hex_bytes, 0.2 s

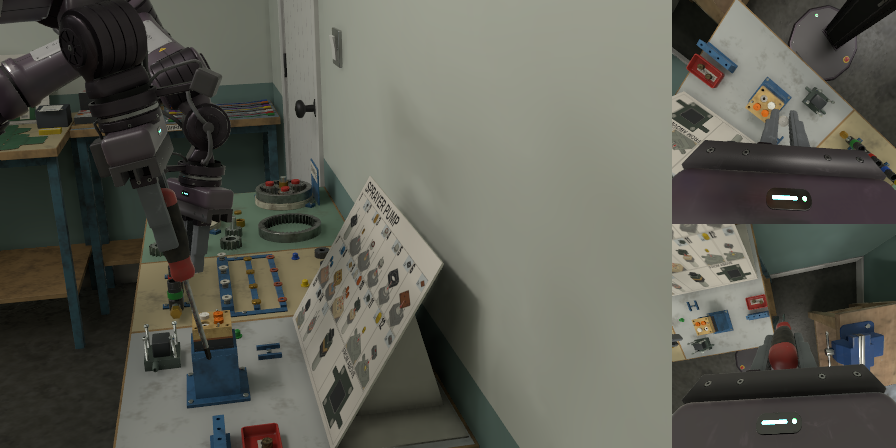R -187 281 790, 21 98 0, 8 -1 -100, 29. L -231 443 1108, -16 97 -16, -71 0 70, 14. Base. Camera 646, -1 33 94, 100 3 0

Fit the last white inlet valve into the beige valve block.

800800800800800800FFC800800800800800800E648695D288E
